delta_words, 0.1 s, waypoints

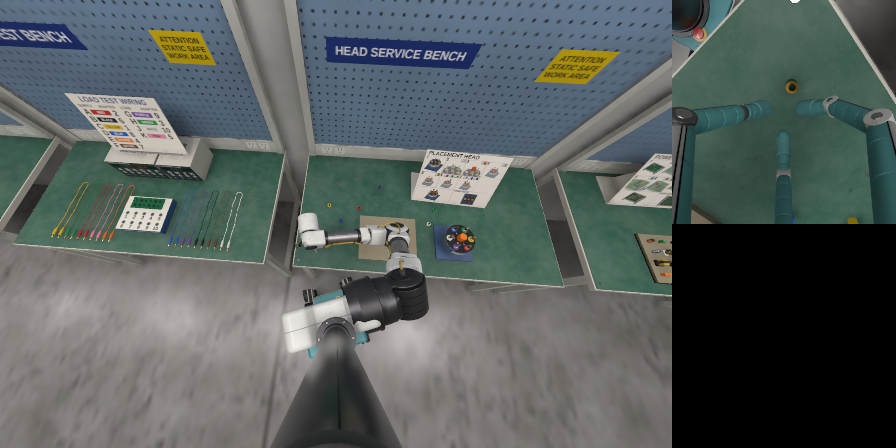R -112 1124 323, 0 100 0, -26 0 97, 28, tips 0 -21 199, 18 10 200, -18 10 199. Base. Camera 1179, 0 93 36, 100 0 0

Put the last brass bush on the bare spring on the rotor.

R left 25 down 37 near 7 ccw 1 close 1t500501500i500500500m500500500 B501500500
